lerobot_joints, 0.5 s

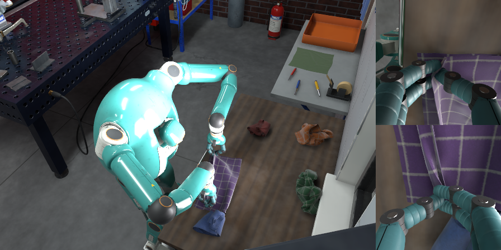R joints 80 47 -91 116 73 -71 82, 348 -107 809, 1 0 -100, 99 12 0, 0, tips 0 -1 141, 12 2 143, -12 6 145. L joints 60 60 -76 132 -116 82 92, 284 177 813, 0 0 -100, 99 11 0, 0, tips 0 3 143, 12 -5 144, -12 -5 145. Torso joints 486. Base. Camera 658 -836 2078, -33 63 -70, 91 42 -4
{"right_j1.pos": 79.7, "right_j2.pos": 47.3, "right_j3.pos": -90.9, "right_j4.pos": 115.9, "right_j5.pos": 72.8, "right_j6.pos": -71.0, "right_j7.pos": 81.7, "right_grip.pos": 0, "right_thumb_x.pos": 0.0, "right_thumb_y.pos": -1.3, "right_thumb_z.pos": 140.7, "right_index_x.pos": 11.5, "right_index_y.pos": 1.8, "right_index_z.pos": 142.9, "right_middle_x.pos": -11.5, "right_middle_y.pos": 6.5, "right_middle_z.pos": 144.8, "left_j1.pos": 59.8, "left_j2.pos": 60.3, "left_j3.pos": -75.5, "left_j4.pos": 132.4, "left_j5.pos": -116.4, "left_j6.pos": 81.6, "left_j7.pos": 91.9, "left_grip.pos": 0, "left_thumb_x.pos": 0.0, "left_thumb_y.pos": 3.1, "left_thumb_z.pos": 142.6, "left_index_x.pos": 11.5, "left_index_y.pos": -4.7, "left_index_z.pos": 144.0, "left_middle_x.pos": -11.5, "left_middle_y.pos": -5.0, "left_middle_z.pos": 145.0, "t1.pos": 486.3, "forward.pos": 0.0, "left.pos": 0.0, "turn_left.pos": 0.0}

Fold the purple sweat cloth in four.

{"right_j1.pos": 78.8, "right_j2.pos": 46.8, "right_j3.pos": -91.5, "right_j4.pos": 116.3, "right_j5.pos": 71.3, "right_j6.pos": -70.7, "right_j7.pos": 82.8, "right_grip.pos": 0, "right_thumb_x.pos": 0.0, "right_thumb_y.pos": 6.7, "right_thumb_z.pos": 136.7, "right_index_x.pos": 11.5, "right_index_y.pos": -4.3, "right_index_z.pos": 139.9, "right_middle_x.pos": -11.5, "right_middle_y.pos": -4.5, "right_middle_z.pos": 139.8, "left_j1.pos": 58.2, "left_j2.pos": 59.8, "left_j3.pos": -76.4, "left_j4.pos": 132.6, "left_j5.pos": -118.8, "left_j6.pos": 81.3, "left_j7.pos": 93.3, "left_grip.pos": 0, "left_thumb_x.pos": 0.0, "left_thumb_y.pos": -13.3, "left_thumb_z.pos": 133.2, "left_index_x.pos": 11.5, "left_index_y.pos": 8.0, "left_index_z.pos": 138.0, "left_middle_x.pos": -11.5, "left_middle_y.pos": 9.5, "left_middle_z.pos": 137.8, "t1.pos": 486.2, "forward.pos": 0.0, "left.pos": 0.1, "turn_left.pos": 0.0}
